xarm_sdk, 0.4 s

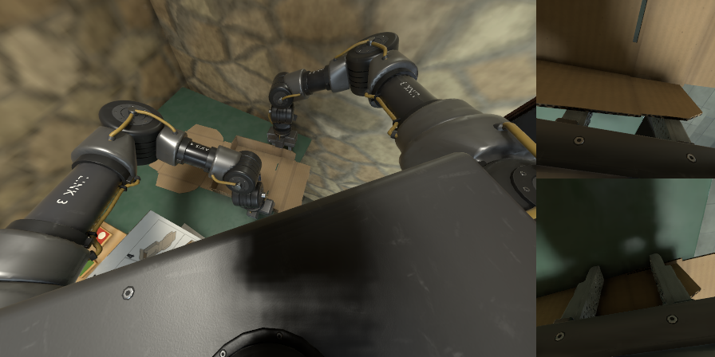R 501 -222 17, -15 -1 -99, -62 -78 10, 55. L 287 -55 17, 1 -14 -99, -61 -78 11, 55. Base. Head -19 65. Camera 108 -21 676, 41 -14 -90, -33 -95 0
right.set_servo_cartesian([501.5, -222.1, 16.7, 174.2, 6.1, -38.9])
right.set_gripper_position(424)
left.set_servo_cartesian([287.2, -55.0, 16.9, 173.9, -5.3, -37.3])
left.set_gripper_position(422)
base.move(0.0, 0.0, 0.0)
head.move(-19.1, 64.6)

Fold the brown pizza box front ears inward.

right.set_servo_cartesian([485.2, -211.2, 15.8, 174.0, 6.1, -58.5])
right.set_gripper_position(425)
left.set_servo_cartesian([302.3, -68.3, 16.0, 173.7, -5.8, -17.3])
base.move(0.1, 0.0, 0.0)
